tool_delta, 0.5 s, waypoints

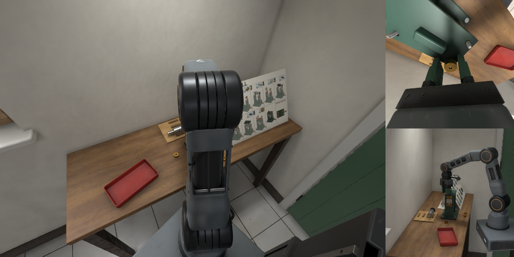R 1 477 538, 1 100 0, -31 0 -95, 34. Base. Head -45 46. Camera 1443, 0 72 70, 100 0 0

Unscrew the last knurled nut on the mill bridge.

R500500500500500592466 B500500500
